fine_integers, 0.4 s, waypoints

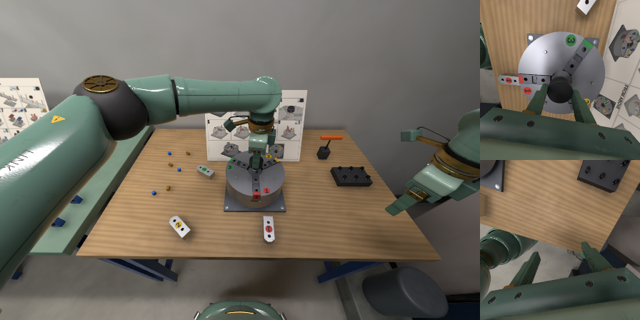R 350 -385 196, 0 0 -100, 52 -86 0, 80. L 518 -51 161, -1 0 -100, 99 -17 -1, 45. Base. Camera 153 -1 538, 69 1 -72, 1 -100 0
34971,-38516,19634,-30242,-8412,16,7981,51785,-5103,16108,-23960,-20239,104,4530,0,0,0

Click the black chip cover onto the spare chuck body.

34961,-38416,19672,-30239,-8411,14,7981,52065,-5132,14825,-24046,-20317,27,3481,14,-11,-3
